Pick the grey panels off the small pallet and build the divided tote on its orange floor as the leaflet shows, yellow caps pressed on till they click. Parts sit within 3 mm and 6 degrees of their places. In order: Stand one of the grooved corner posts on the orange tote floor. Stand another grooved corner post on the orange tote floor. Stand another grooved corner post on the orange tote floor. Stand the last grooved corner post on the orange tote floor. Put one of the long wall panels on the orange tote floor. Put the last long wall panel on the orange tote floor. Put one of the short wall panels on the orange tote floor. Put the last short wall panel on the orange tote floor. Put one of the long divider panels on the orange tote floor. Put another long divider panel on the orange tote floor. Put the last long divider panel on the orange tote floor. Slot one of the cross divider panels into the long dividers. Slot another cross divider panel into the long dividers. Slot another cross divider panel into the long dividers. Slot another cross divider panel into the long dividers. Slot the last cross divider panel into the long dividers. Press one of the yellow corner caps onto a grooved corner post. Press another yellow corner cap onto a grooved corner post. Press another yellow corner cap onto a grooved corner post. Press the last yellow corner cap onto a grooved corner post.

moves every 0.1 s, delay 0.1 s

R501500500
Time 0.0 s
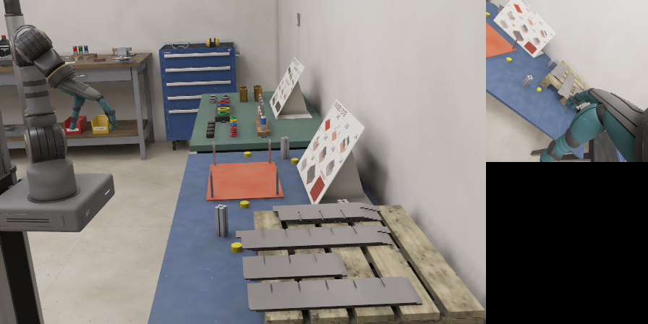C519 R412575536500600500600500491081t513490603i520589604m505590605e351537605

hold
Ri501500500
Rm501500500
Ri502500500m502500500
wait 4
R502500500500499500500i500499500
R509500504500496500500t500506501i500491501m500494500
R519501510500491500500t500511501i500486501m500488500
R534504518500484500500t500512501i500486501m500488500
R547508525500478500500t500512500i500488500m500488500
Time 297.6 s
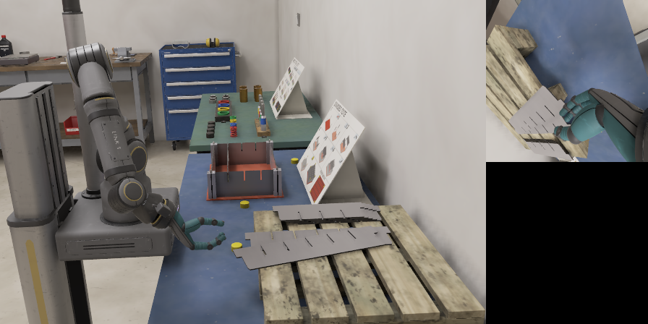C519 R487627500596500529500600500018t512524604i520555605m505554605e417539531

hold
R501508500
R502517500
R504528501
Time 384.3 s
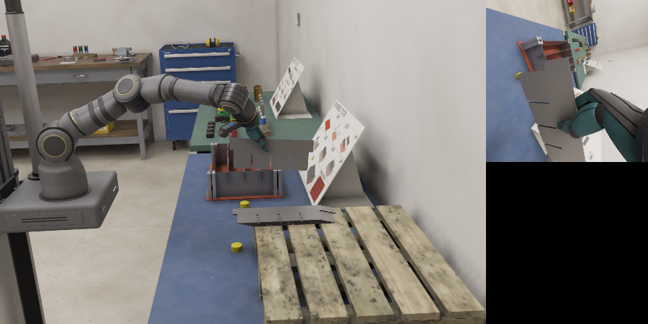C519 R514610598550586502495500600000t513534604i520545605m504544605e422567602

R485501567501500499500
R483501574501500499500
R482502577
R482503578501499499500
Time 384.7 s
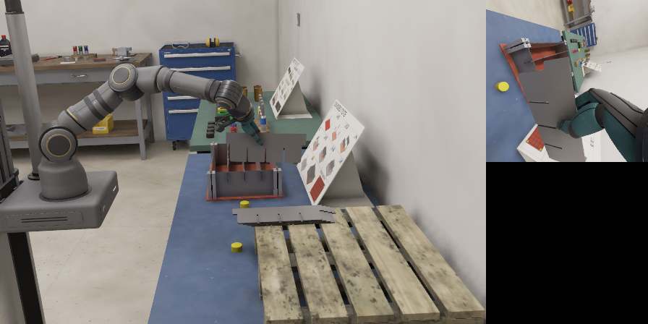C519 R510610616551586503495499600000t513534604i520545605m504544605e416562612

R482503579501499498500
R482503579
R482504579
R483504578501500499500
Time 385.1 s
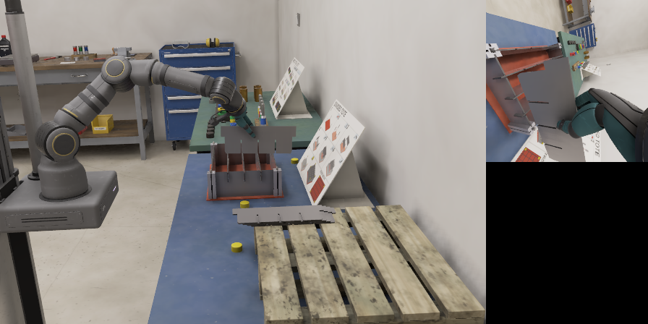C519 R505612642553585504494498600000t513534604i520545605m504544605e408558623

R483505578e482506528
R483506578501500498500e484510528
R482507578501500498500
R482508577501500498500
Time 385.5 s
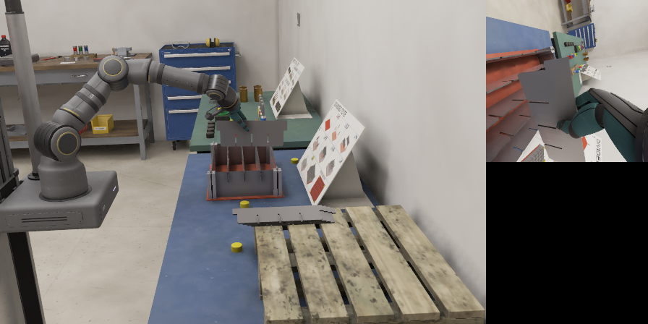C519 R499614668553584505495498600000t513534604i520545605m504544605e402559632

R482510577502500498500t501516493
R483512576
R484515572502500498500
R485517565
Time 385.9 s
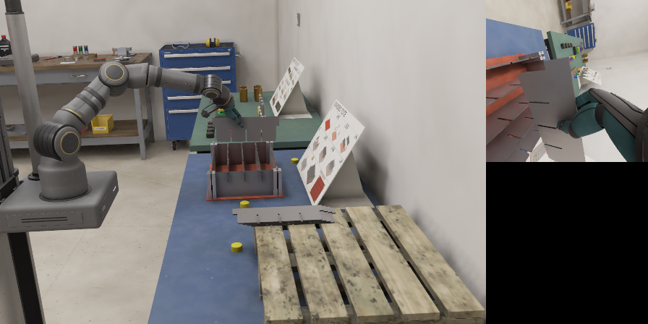C519 R493618696555583506495497600000t513534604i520545605m504544605e399568642

R489518549502499498500
R493518533
R497512516
R498506507501500499500
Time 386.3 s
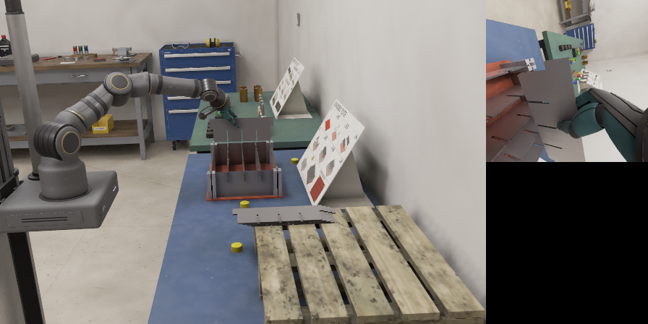C519 R490623711556582507494496600000t513534604i520545605m504544605e399574645

R499502501
hold
hold
hold
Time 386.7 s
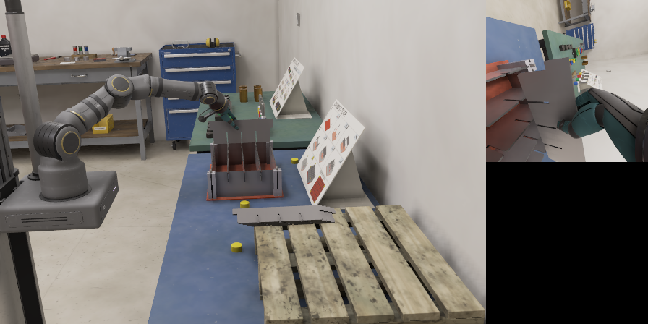C519 R489625713557582507494495600000t513534604i520545605m504544605e399575646

hold
hold
R501498498
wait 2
R500498499
hold
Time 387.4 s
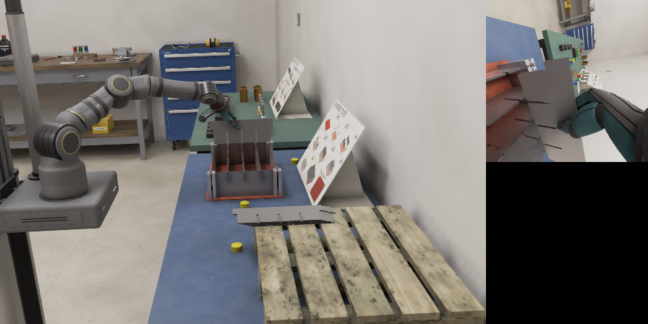C519 R490625713557582507494495600000t513534604i520545605m504544605e399575646

hold
R500504499500498500500
R500508499500496501500
R500511499500495501500t500516494i498490496
R500511498
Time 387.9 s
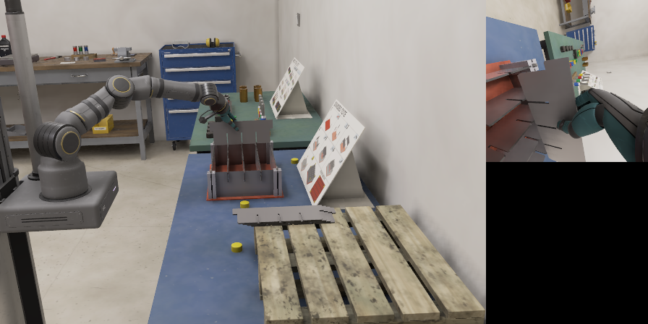C519 R490626713556582509492495600000t513534604i520545605m504544605e400576646

R499511499
R500512499
R500516499
R500520499
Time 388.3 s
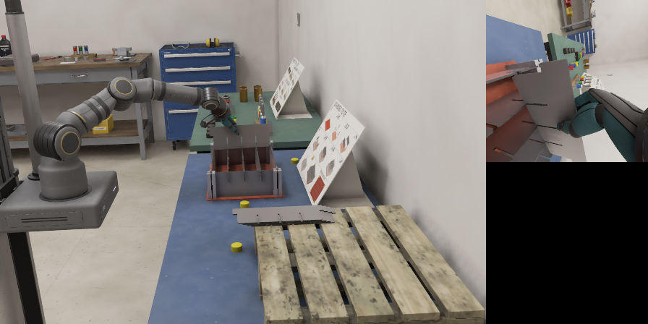C519 R490630713556582510489495599000t512533604i521543605m504544605e401577645

R500521499
R500520499
R500514498t502517493
hold
